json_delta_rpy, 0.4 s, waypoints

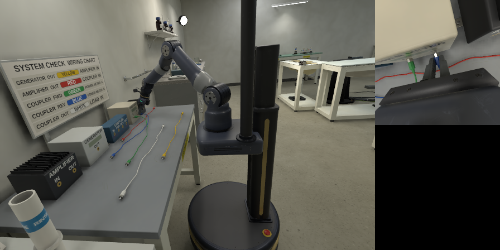R 616 -310 54, 44 0 -90, 1 -100 0, 13. Base. Camera 80 922 444, 15 -91 -38, -99 -11 -10

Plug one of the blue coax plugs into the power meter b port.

{"arm": {"position": {"x": 2.7, "y": 2.7, "z": -0.6}, "rotation": {"roll": -0.1, "pitch": -0.3, "yaw": -0.2}, "grip": 0.00}, "base": {"forward": -0.2, "left": 0.0, "turn_left": 0.0}}
